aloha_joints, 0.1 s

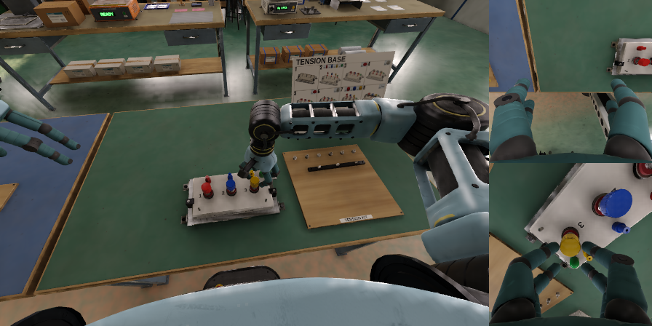R joints 87 37 -96 113 -95 84 -150, 405 -90 96, 0 0 -100, 69 72 0, 31, tips 18 -23 131, 19 24 131, -19 24 131, -19 -23 131. L joints 109 80 -80 113 -75 115 -54, 378 362 310, 0 0 -100, 0 -100 0, 112, tips 19 66 131, 19 -66 131, -19 -66 131, -19 66 131. Torso joints 688. Base. Camera 125 -8 570, 57 -8 -82, -13 -99 0
[1.897, 1.394, -1.391, 1.967, -1.308, 2.005, -0.935, 1.00, 0.019, 0.066, 0.131, 0.019, -0.066, 0.131, -0.019, -0.066, 0.131, -0.019, 0.066, 0.131, 1.525, 0.642, -1.684, 1.974, -1.660, 1.459, -2.610, 0.28, 0.018, -0.023, 0.131, 0.019, 0.024, 0.131, -0.019, 0.024, 0.131, -0.019, -0.023, 0.131, 0.688, 0.000, 0.000, 0.000]

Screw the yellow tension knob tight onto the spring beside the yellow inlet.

[1.897, 1.394, -1.391, 1.967, -1.307, 2.005, -0.934, 1.00, 0.019, 0.066, 0.131, 0.019, -0.066, 0.131, -0.019, -0.066, 0.131, -0.019, 0.066, 0.131, 1.528, 0.629, -1.684, 1.963, -1.657, 1.460, -2.781, 0.28, 0.018, -0.023, 0.131, 0.019, 0.024, 0.132, -0.019, 0.024, 0.131, -0.019, -0.023, 0.131, 0.688, 0.000, 0.000, 0.000]
